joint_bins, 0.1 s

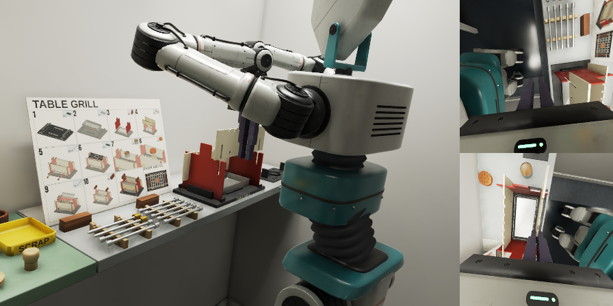R joints 111 14 -88 97 111 -94 -18, 387 -6 215, 0 0 -100, -98 -20 0, 4. L joints 112 37 -85 135 115 -90 21, 260 112 183, 0 0 -100, 98 20 0, 13. Torso joints 391. Base. Camera -397 847 397, 68 -70 -21, -69 -71 12

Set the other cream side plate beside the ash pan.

126 128 127 129 126 129 128 0 128 128 128 128 128 128 128 27 128 128 128 128
